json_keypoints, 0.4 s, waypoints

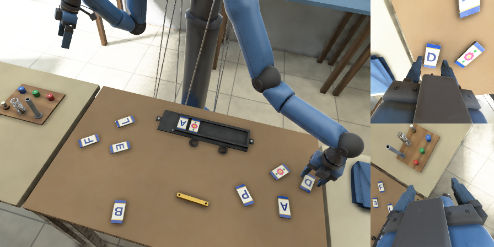R 436 -311 215, 46 -13 -88, -41 -91 -8, 94. L 198 767 42, 0 0 -100, 8 -100 0, 50. Base. Camera 814 622 843, -49 -35 -80, -64 76 6
{"right": {"points": [380.4, -295.6, 320.8, 458.9, -258.9, 220.0, 412.4, -362.5, 210.5]}, "left": {"points": [197.2, 767.6, 161.6, 200.5, 732.6, 41.7, 194.7, 802.0, 41.5]}, "base": [0.0, 0.0, 0.000]}

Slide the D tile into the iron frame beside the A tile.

{"right": {"points": [380.4, -295.7, 320.8, 458.8, -258.9, 220.1, 412.3, -362.6, 210.6]}, "left": {"points": [198.9, 771.3, 135.2, 202.3, 736.3, 15.3, 196.4, 805.8, 15.1]}, "base": [0.1, -0.1, 0.000]}
